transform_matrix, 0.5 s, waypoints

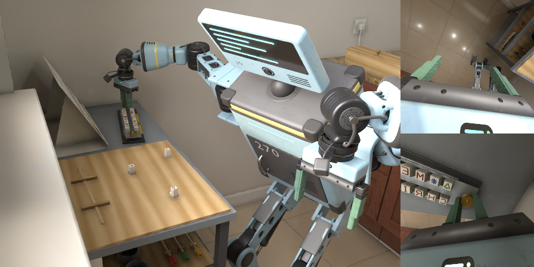R 175 -783 43, 1 0 -100, 12 -99 0, 25. L 421 323 229, 0 0 -100, 0 -100 0, 110. Base. Camera 1056 626 697, -62 -65 -43, -74 68 3
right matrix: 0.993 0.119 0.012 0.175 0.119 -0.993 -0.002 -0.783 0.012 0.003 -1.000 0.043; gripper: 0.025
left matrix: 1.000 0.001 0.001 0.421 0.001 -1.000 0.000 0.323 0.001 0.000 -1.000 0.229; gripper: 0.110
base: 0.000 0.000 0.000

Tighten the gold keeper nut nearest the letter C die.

right matrix: 0.969 -0.248 0.010 0.175 -0.248 -0.969 -0.008 -0.783 0.011 0.005 -1.000 0.043; gripper: 0.041
